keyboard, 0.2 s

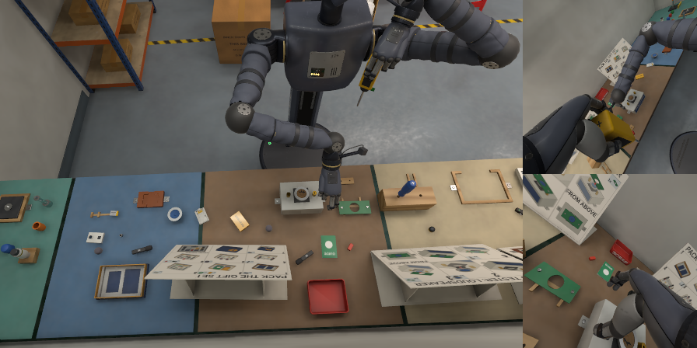R 225 1045 403, -2 100 0, 3 0 -100, 74, tips 15 2 125, 24 91 126, 6 92 125, -10 40 66, -22 39 59. L 317 697 671, -4 100 2, 47 1 88, 36, tips 14 -20 124, 24 -70 125, 7 -71 125, -10 -43 56, -22 -42 51. Base. Camera 1961, -2 91 42, 100 3 0

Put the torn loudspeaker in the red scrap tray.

R> a39 r16 w8 L> x15
